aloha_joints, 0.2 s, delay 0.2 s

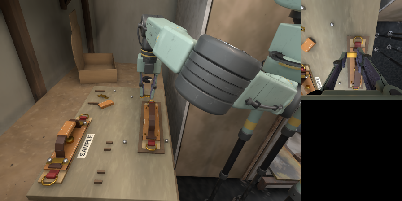R joints -28 109 80 118 69 89 9, 569 -233 105, 1 -1 -100, -98 18 -2, 27. Torso joints 618. Base. Camera 684 340 436, -19 -82 -53, -98 19 6
[-0.492, 1.904, 1.397, 2.055, 1.210, 1.555, 0.165, 0.23, 0.618, 0.000, 0.000, 0.000]

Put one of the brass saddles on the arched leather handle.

[-0.554, 1.888, 1.394, 2.146, 1.214, 1.537, 0.140, 0.14, 0.618, 0.000, 0.000, 0.000]
